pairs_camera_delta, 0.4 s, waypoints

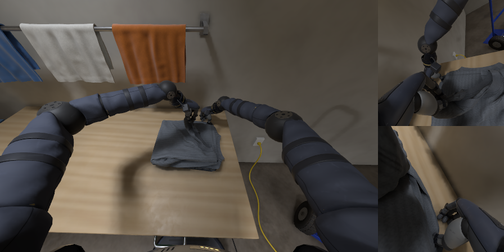R 108 -30 835, 1 71 71, -60 -56 57, 30, tips 14 24 125, 21 69 125, 4 69 125, -13 70 122, -27 72 109. L 13 -30 644, 0 69 72, -83 40 -39, 0, tips 15 -39 125, 20 -54 126, 5 -52 127, -13 -47 122, -27 -49 109. Base. Head 0 46. Camera 1395, 0 -70 -72

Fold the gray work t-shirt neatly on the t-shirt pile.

R: position x=+0 y=+3 z=+3 rotation rx=+0.1 ry=-0.4 rz=-0.4 grip=+1 thumb thumb_x=+1 thumb_y=+0 thumb_z=+0 index index_x=+0 index_y=+0 index_z=+0 middle middle_x=+0 middle_y=+0 middle_z=+0 ring ring_x=+0 ring_y=-1 ring_z=+0 little little_x=+0 little_y=-1 little_z=+0 | L: position x=+1 y=+0 z=+0 rotation rx=-0.4 ry=-0.2 rz=-0.1 thumb thumb_x=+4 thumb_y=-35 thumb_z=-17 index index_x=+0 index_y=+19 index_z=-8 middle middle_x=+0 middle_y=+13 middle_z=-7 ring ring_x=+0 ring_y=+1 ring_z=+0 little little_x=+0 little_y=+0 little_z=+0 | base forward=+0 left=+0 turn_left=-0.1
